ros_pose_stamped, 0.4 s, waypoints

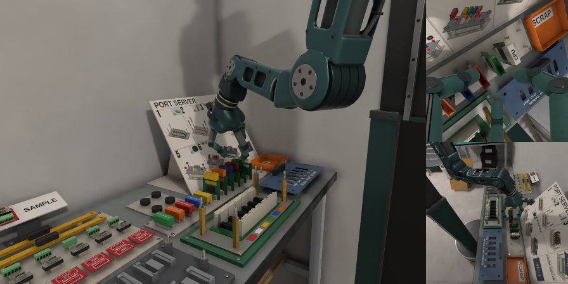R 68 -433 117, -38 -25 -89, -85 47 23, 55, tips 0 -36 152, 31 18 152, -31 18 152. Base. Camera 415 270 320, -35 -91 -22, -93 37 -3
pose: {position: {x: 0.0685, y: -0.4335, z: 0.1166}, orientation: {x: 0.517, y: -0.824, z: 0.006, w: 0.233}}
gripper: {position: 0.0548}
thumb: {thumb_x: 0.0000, thumb_y: -0.0360, thumb_z: 0.1522}
index: {index_x: 0.0309, index_y: 0.0178, index_z: 0.1521}
middle: {middle_x: -0.0307, middle_y: 0.0177, middle_z: 0.1522}
base: {forward: 0.0000, left: 0.0000, turn_left: 0.000}

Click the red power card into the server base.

pose: {position: {x: 0.0697, y: -0.4469, z: 0.1138}, orientation: {x: 0.503, y: -0.825, z: 0.006, w: 0.256}}
gripper: {position: 0.0552}
thumb: {thumb_x: 0.0000, thumb_y: -0.0361, thumb_z: 0.1522}
index: {index_x: 0.0312, index_y: 0.0179, index_z: 0.1521}
middle: {middle_x: -0.0310, middle_y: 0.0178, middle_z: 0.1521}
